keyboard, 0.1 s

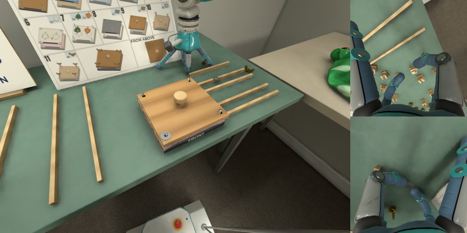R 38 275 459, 0 100 1, -9 -1 100, 15, tips 0 -14 111, 96 0 108, 0 14 111, -95 0 110. L -397 145 11, -1 100 0, 64 0 -77, 26, tips 0 20 111, 95 0 110, 0 -20 111, -90 0 114. Base. Head -20 50. Camera 1074, 0 77 64, 100 0 0

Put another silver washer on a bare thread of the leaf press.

R> x15 thumb 0 1 -1 index -3 0 2 middle 0 -1 -1 ring 3 0 3 L> x1
